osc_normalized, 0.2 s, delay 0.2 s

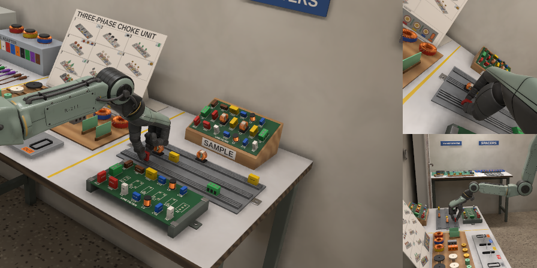R 593 214 40, 5 2 -100, 91 41 5, 0, tips 19 43 148, 22 66 151, 8 52 85, -13 48 75. Base. Camera 213 -753 628, 44 78 -45, 89 -43 12

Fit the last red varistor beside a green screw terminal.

[-0.057, -0.068, 0.071, 0.002, -0.001, -0.277, 1.00, 0.000, 0.000, 0.000, 0.000, 0.000, 0.000, 0.000, 0.000, -0.014, 0.000, 0.007, -0.008, 0.000, 0.000, 0.000]
